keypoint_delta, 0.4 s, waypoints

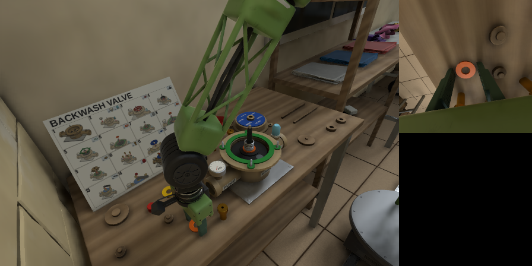R -65 527 320, 0 100 0, -61 0 79, 47. Base. Camera 529, -6 57 82, 99 11 0

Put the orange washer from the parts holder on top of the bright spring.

R500500500493500510508500490 B500500500
